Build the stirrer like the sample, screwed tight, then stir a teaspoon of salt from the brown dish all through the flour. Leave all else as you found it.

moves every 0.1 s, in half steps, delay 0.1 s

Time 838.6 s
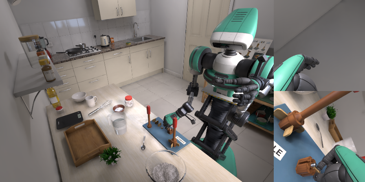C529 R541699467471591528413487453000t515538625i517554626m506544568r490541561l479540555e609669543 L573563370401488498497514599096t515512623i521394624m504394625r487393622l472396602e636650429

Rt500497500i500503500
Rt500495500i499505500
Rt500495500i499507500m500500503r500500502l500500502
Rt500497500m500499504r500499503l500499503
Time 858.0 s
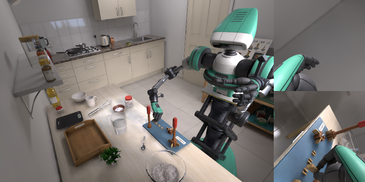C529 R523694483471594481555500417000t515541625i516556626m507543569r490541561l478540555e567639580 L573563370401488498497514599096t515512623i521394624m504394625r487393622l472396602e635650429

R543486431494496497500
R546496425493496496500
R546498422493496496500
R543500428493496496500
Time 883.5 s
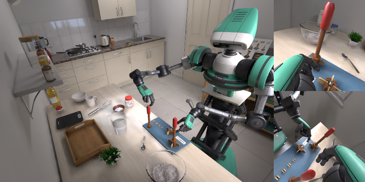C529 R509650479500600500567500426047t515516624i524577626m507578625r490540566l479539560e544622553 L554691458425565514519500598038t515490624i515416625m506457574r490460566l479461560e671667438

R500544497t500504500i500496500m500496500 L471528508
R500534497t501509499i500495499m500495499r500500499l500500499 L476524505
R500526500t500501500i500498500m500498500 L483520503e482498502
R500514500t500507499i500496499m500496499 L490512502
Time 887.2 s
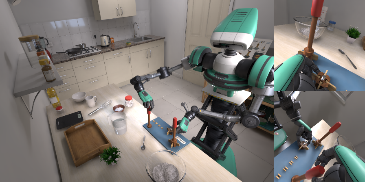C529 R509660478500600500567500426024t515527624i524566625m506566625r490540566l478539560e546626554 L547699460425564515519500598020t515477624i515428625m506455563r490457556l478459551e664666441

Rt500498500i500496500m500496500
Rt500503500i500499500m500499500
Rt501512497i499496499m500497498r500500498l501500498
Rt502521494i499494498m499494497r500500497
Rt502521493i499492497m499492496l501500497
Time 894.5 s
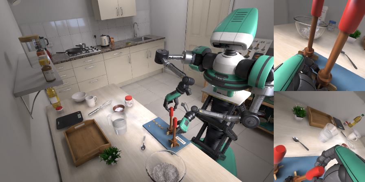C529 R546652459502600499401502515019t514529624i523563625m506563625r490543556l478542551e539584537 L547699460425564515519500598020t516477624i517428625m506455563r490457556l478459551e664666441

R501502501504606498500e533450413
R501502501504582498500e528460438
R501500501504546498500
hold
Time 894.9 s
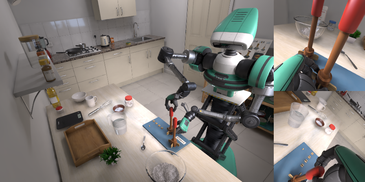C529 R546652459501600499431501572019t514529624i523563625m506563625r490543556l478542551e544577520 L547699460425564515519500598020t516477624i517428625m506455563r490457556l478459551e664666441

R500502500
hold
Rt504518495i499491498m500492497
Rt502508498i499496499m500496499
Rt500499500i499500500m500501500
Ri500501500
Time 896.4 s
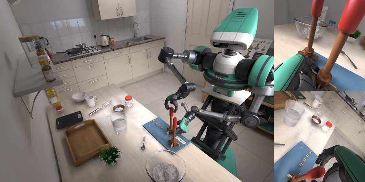C529 R546652459502600500433501574038t514520624i523573625m506573625r490540563l478540556e545576518 L547699460425565515519500598020t516477624i517428625m506455563r490457556l478459551e664666441

R500500500499478499500r500500502e500490508
R500500500497448500500r500500502
R500498500497414500500r500500502l501500501
R500498500497392500500l501500501e489478570
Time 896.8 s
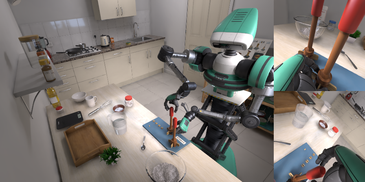C529 R546652459502600500418502557039t514520624i523573625m506573625r490541565l478540558e545575520 L547699460425564515519500598020t516477624i517428625m506455563r490457556l478459551e664667441

R500500500497378500500
R501500499496376502500l500500501e489488608
R501498499496376502500l500499501
R501498499496376502500e499510620
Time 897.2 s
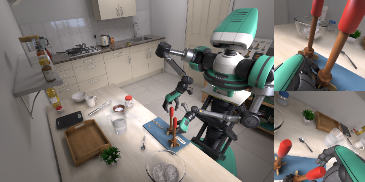C529 R546652458502600500402502478039t514520624i523573625m506573625r490541566l478540559e542572537 L547699460425565515519500598020t516477624i517428625m506455563r490457556l478459551e664666441

R501500499496380502500
R501498499494388500500e510518592
R500498500494398500500
R499498499494412500500
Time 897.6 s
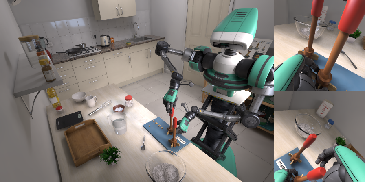C529 R547652458502600501448502414039t514520624i523573625m506573625r490540566l478539560e543574558 L547699460425565515519500598020t516477624i517428625m506455563r490457556l478459551e664666441

R496500499497422500500
R496498499497428500500e495540514
R494500500497426500500e489564512
R496502504499422501500e489578503
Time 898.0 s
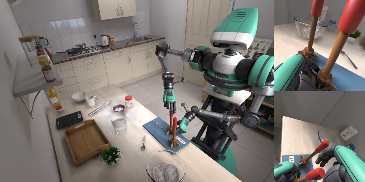C529 R547652458502600500500500400039t514520624i523573625m506573625r490540566l478539560e544578564 L547699460425565515519500598020t516477624i517428625m506455563r490457556l478459551e664666441

R497502503499418501500e487572488
R499500501499406501500
R499500501499392501500
R500502500497382500500
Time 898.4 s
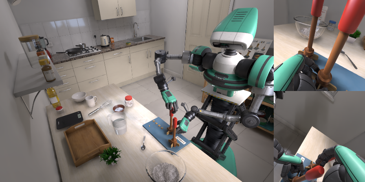C529 R547652459501600501557500418039t514520624i523573625m506573625r490540566l478539560e541592561 L547699460425565515519500598020t516477624i517428625m506455563r490457556l478459551e664666441

R501500499497378500500
R501500499497374500500e494508384
R500500500499374501500e502494381
R499500501499374501500e511486386
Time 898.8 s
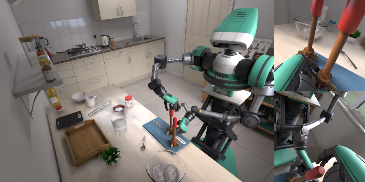C529 R547652459503600499599497488039t514520624i523573625m506573625r490540566l478539560e538596542 L547699460425565515519500598020t516477624i517428625m506455563r490457556l478459551e664666441

R499500501499374504500
R497500500499386504500e519488419
R499500499499404504500e518474437
R497498500500436503500
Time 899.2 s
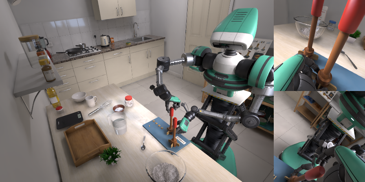C529 R547652459503600499577498564039t514520624i523573625m506573625r490540566l478539560e541595523 L547699460425564515519500598020t516477624i517428625m506455563r490457556l478459551e664666441

Re508476480
R499502501 Lt504460484
hold
hold
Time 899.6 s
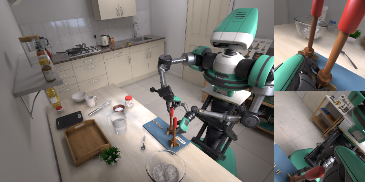C529 R547652459502600500563499578039t514520624i523573625m506573625r490540566l478539560e542590518 L547699460425565515519500598020t516477624i517428625m506455563r490457556l478459551e664666441

Rt501503500i500497500m500498500
Rt501505500i500498500r500500499
Rt501500500i501500500m500499500r500499500
Rt500503500i500499500m500498500r500499500
Rt500509498i500495499m500495499r500500498l501501498
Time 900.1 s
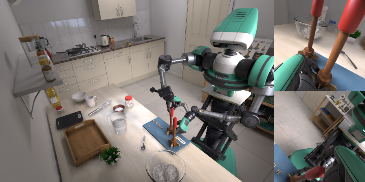C529 R547652459502600500563499578034t515523624i523572625m506572625r490540566l478539560e542590518 L547699460425565515519500598020t516477624i517428625m506455563r490457556l478459551e664666441

Rt500503500i500497500m500497500r500501500l501500500
Rt500503500i500496500m500496500
Rt500496501i500497501m500496501r500500501l500500501
Ri500496500
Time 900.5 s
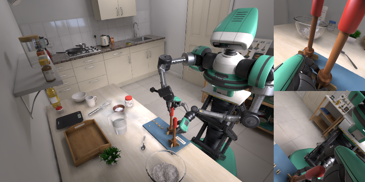C529 R547652459502600500563499578027t515527624i524568625m506568625r490540566l479539559e542590518 L547699460425565515519500598020t517477624i517428625m506455563r490457556l478459551e664666441

Ri500495500m500495500
Ri500495500m500495500
Ri500495500m500494500
Ri500495500m500500499
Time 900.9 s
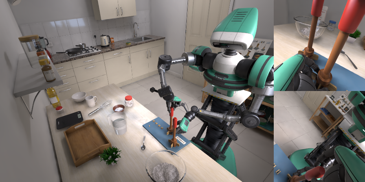C529 R547652459502600500563499578024t515524624i524563625m506563626r490540566l479539559e542590518 L547699460425565515519500598020t517477624i517428625m506455563r490457556l478459551e664666441

Rt500505499i500498499m500498499
Rt501514497i499496498m500495497r500500498l500500498
Rt501519495i499493497m500492497r500500497l501500497
R501500499500508500500t501515496
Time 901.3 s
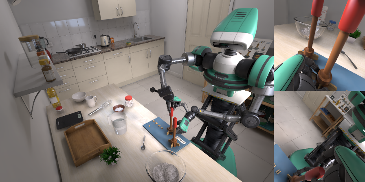C529 R547652459502600500563499578020t515526624i524561625m506561625r490540565l478539558e542590518 L547699460425565515519500598020t517477624i517428625m506455563r490457556l478459551e664666441

R501498499500536500500r500500497l501501497
R500498500503568500500t501514497m499492497r500500497
R499500501503600500500i498492498l500500498e482508560
R500500500501616499500t502516496m499491496r500500497l500500498
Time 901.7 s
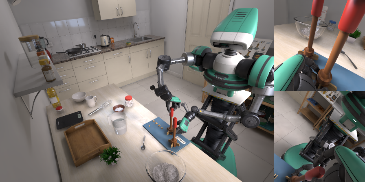C529 R547652459502600501584498555020t515527624i524561625m506561625r490540561l479540555e541591521 L547699460425565515519500598020t517477624i517428625m506455563r490457556l478459551e664666441

R500498500500624500500t503518495i498491497m499490496l500500498e483498605
R500498500501626499500t503520494i498490496m499489495r500501497l500501498
R499498499501626499500l500501498e499490617
R499498499500626497500t503521494m500490496r500501498
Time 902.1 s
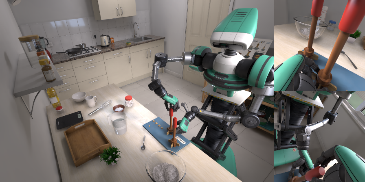C529 R547652458501600501596499473019t515527624i524561625m505560625r490541558l479540553e538592539 L547699460425565515519500598020t517477624i517428625m506455563r490457556l478459551e664666441

R500498500500622500500r500501498l500501499e514476604
R501498499500616500500l500501499
R503498497499602499500e517460560 Le500502500
R503496497499588499500r499502499
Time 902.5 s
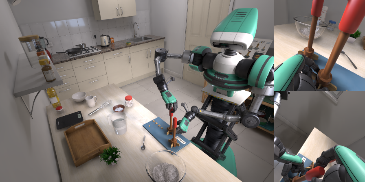C529 R547653458501600501546500411019t515527624i524561625m506561625r490542556l478542551e541588559 L547699460425565515519500598020t517477624i517428625m506455563r490457556l478459551e664666441

R503496497499580499500
R503498497501576499500e507480513
R503498500501576499500e500510508
R500500500501576499500e494532503
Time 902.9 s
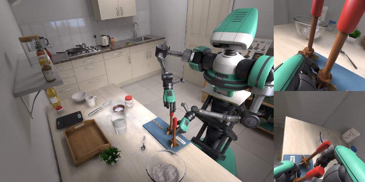C529 R547653458502600501493501400019t515527624i524561625m506561625r490543556l478542551e543581565 L547699460425565515519500598020t517477624i517428625m506455563r490457556l478459551e664666441

R497500503503588500500e490542488 Le500502500
R496502502504604498500
R497500500503618500500 L500502500
R499500499503624500500
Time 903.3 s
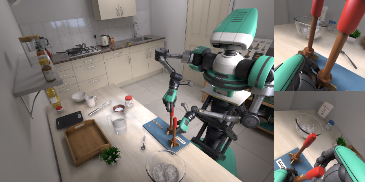C529 R547653459503600500435502424019t515526624i524561625m506560625r490543556l478542551e542588562 L547699460425565515519500598020t517477624i517428625m506455563r490457556l478459551e664667441

R500500500504626498500e488490379
R500500500504628498500e498484371
R499500501506628500500e508492372
R501502501507626498500e519474381
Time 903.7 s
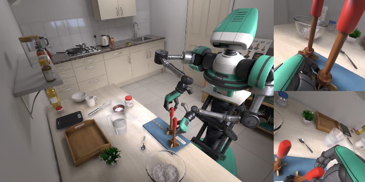C529 R546652458502600498400502500019t515526624i524560625m506560625r490543556l478542551e539586541 L547699460425565515519500598020t517477624i517428625m506455563r490457556l478459551e664666441

R503500500506616497500e528448397
R503500500504602498500e536436418
R501500501504572498500e527460445
R501500501503538497500
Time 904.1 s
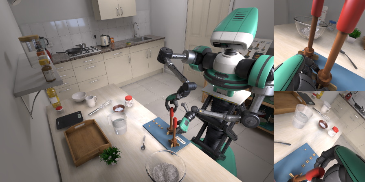C529 R546653459501600499427501569019t515526624i524560625m506560625r490543556l478542551e543578521 L547699460425565515519500598020t517477624i517428625m506455563r490457556l478459551e664666441

hold
hold
Rt502516496i499493498m500492497
Rt501505499i500498499m500497499
Rt500499500i500501500m500501500
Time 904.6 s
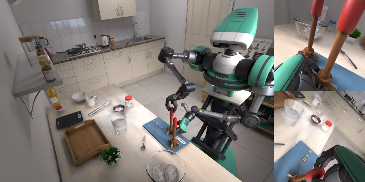C529 R547653459502600500434501575019t515526624i524560625m506560625r490543556l478542551e545576518 L547699460425565515519500598020t517477624i517428625m506455563r490457556l478459551e664666441

Rt500499500i500501500
Rt500499500i500502500m500502500
Rt500498500i500502500m500502500
Rt500495500i500507500m500508500r500499501l500499501
Rt500494500i500510500m500513500r500499502l500500503
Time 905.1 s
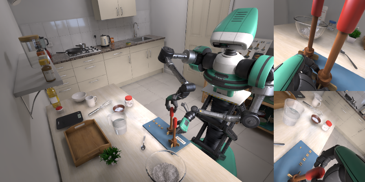C529 R547653459502600500434502575024t515524624i524563625m506563625r490543556l478542551e545576518 L547699460425565515519500598020t517477624i517428625m506455563r490457556l478459551e664666441

Rt500497500m500512500r500498506l500499504 Lt501460484
Rm500505500r500499504l501497504
R500498500500494500500r500499507l501498505
R500498500500468500500m500498500l501500503
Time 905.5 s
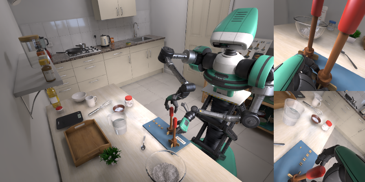C529 R547653459502600500434502575040t515519624i524573625m506576625r490541560l478540555e545576518 L547699460425565515519500598020t516477624i517428625m506455563r490457556l478459551e664666441

R500500500499438501500r500499504l500501503e497482527
R499500499496406502500r500500502l500500502
R501500499496386502500e490476575
R501498499497376500500
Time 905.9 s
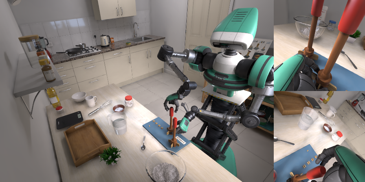C529 R546653458502600500411502545039t515520624i524573625m506574625r490540565l478540559e544573524 L547699460425565515519500598020t516477624i517428625m506455563r490457556l478459551e664666441

R501498499497376500500l501500500e489494611
R500498500496376502500
R503498500496376502500e501514619
R503500500496382502500
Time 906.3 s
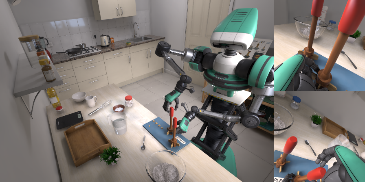C529 R547653458502600501407503462039t515520624i524573625m506574625r490541566l479539559e542572544 L547699460425565515519500598020t516477624i517428625m506455563r490457556l478459551e664666441

R501498499494390500500e511516585
R499498499494402500500
R496498499496414499500
R496498499497424500500e501520520
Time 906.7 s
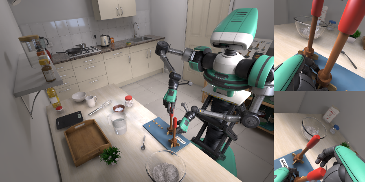C529 R547653459502600501460502408039t515520624i524573625m506574625r490541566l479539559e544575561 L547699460425564515519500598020t516477624i517428625m506455563r490457556l478459551e664666441

R496500499497428500500e492550514
R496500502497424500500e486570512
R494500503499420501500e487576496
R497502503499416501500e487570482 Lt504460484
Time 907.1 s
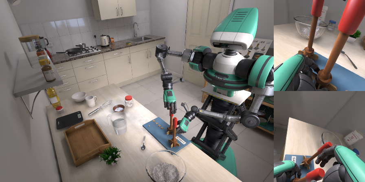C529 R547652458502600501511501401039t515520624i524573625m506574625r490541566l479539559e543583564 L547699460425565515519500598020t516477624i517428625m506455563r490457556l478459551e664666441

R499502501499402501500
R499502501497388500500
R500500500497378500500
R501500499497376500500e490510391
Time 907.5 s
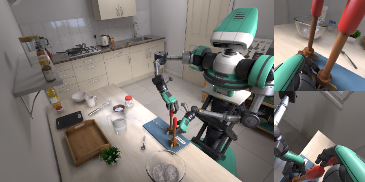C529 R547653459502600501570499428039t515520624i524573625m506574625r490541566l479539559e540594556 L547699460425565515519500598020t516477624i517428625m506455563r490457556l478459551e664666441

R501500499497374503500
R500500500497374503500e505490384
R499500501499374501500
R497500500500376503500e520482403
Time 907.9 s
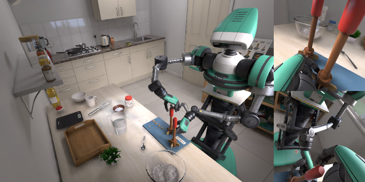C529 R547653458502600499600498506039t515520624i524573625m506574625r490541566l479539559e539596535 L547699460425565515519500598020t516477624i517428625m506455563r490457556l478459551e664666441

R499500499500390503500
R499498499499412504500e517468444
R497498500500448503500
R496498502500478503500
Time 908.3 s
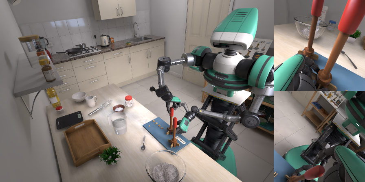C529 R547653458503600499569498572039t515520624i524573625m506574625r490541566l479539559e542593519 L547699460425565515519500598020t516477624i517428625m506455563r490457556l478459551e664666441

hold
hold
R500500500
Rt500505500i500496500m500495500
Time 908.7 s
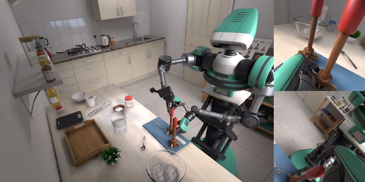C529 R547653459502600500562499579039t515520624i524573625m506574625r490541566l479539559e542591518 L547699460425565515519500598020t516477624i517428625m506455563r490457556l478459551e664667441

hold
Rt500505500m500495500
Rt500505500i500496500m500495500
Rt500505500m500495500
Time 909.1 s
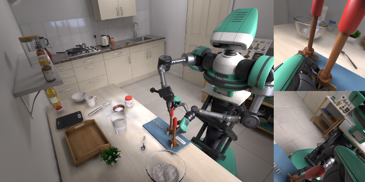C529 R547653459502600500562499579029t515525624i524569625m506568625r490541566l479539559e542591518 L547699460425565515519500598020t516477624i517428625m506455563r490457556l478459551e664667441

Ri500496500m500495500
Rt500505500i500496500m500495500
Rt500500499m500499500
Rt500504499i499500500m500498499
Rt501512497i499496499m500495498r500500498l500500499
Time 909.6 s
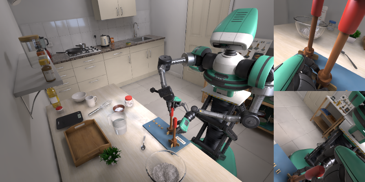C529 R547652459502600500562499579022t515527625i524565625m506564626r490541566l479539559e542591518 L547699460425565515519500598020t516477624i517428625m506455563r490457556l478459551e664667441

Rt502520494i498493498m500491496r500500497l500500497
Rt502522493i499490497m500490496
R500500500500516500500m499489495r500500497
R500500500501546501500i499489497r500500497l501501498e494500521
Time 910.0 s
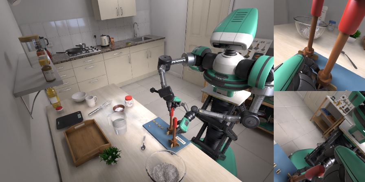C529 R547653459502600500562499578019t515530624i524565625m507564625r490540563l478540557e542591518 L547699460425565515519500598020t516477624i517428625m506455563r490457556l478459551e664667441

R500500500503580500500i498490497l501501498
R500498500501606499500r500500497l501501498e482504568
R500498500501620499500m500490496l500500498
R500498500501626499500r500501497l500500498e485498607
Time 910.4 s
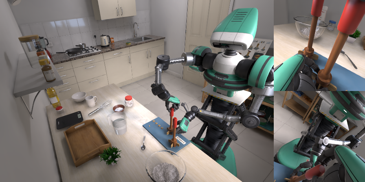C529 R547653458501600500595499532019t514530624i524565625m505563625r490540560l479541554e540592525 L547699460425565515519500598020t516477624i517428625m506455563r490457556l478459551e664666441

R500498500501626499500
R500498500501626499500r500501498l500501498e501488619
R500498500500626500500
R501498499499624499500e516476600
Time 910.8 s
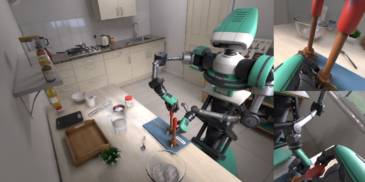C529 R547653459501600501586500448019t514530624i524565625m506563625r490541557l478541552e539591546 L547699460425565515519500598020t516477624i517428625m506455563r490457556l478459551e664666441

R503498497499614499500r500501499
R503498497499598499500e519460553 Le500500500
R503498497499584499500
R503498497500578497500
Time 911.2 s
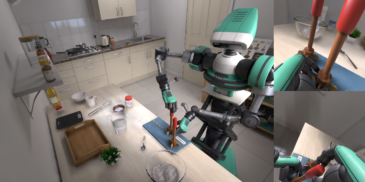C529 R547653459501600501528500404019t514530624i524565625m506563625r490542557l478541551e542586562 L547699460425564515519500598020t517477624i517428625m506455563r490457556l478459551e664666441

R501498499501576499500e506486511
R500500500501576499500e499516507
R499500499501580499500e493538499 Le499500501
R497500500503594500500e488546478
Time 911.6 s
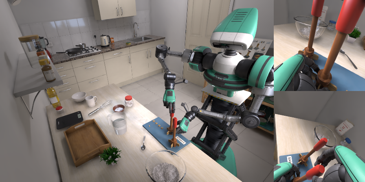C529 R547653458502600500476501403019t514530624i524565625m506563625r490542557l478542551e543583565 L547699460425565515519500598020t517477624i517428625m506455563r490457556l478459551e664666440

R496500502503608500500
R497500500503620500500e480506413
R496500499504626498500
R499500499506628500500e490482370
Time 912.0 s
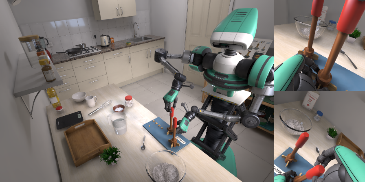C529 R547653459502600499417502445019t514530624i524565625m506563625r490542557l478542551e540588557 L547699460425565515519500598020t517477624i517428625m506455563r490457556l478459551e664666441

R500500500506628500500
R501500501506628500500e509488379
R503502503506626497500e523462385
R501500501506614497500e532438401 Le499502499
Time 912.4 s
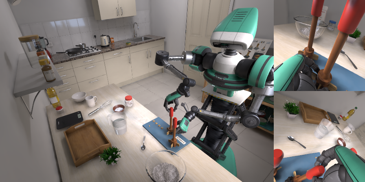C529 R547653458502600499404502528019t514530624i524565625m506563625r490542557l478541551e539586533 L547699460425564515519500598020t517477624i517428625m506455563r490457556l478459551e664666441

R501500499504596498500e535440425
R501500499504562498500
hold
hold
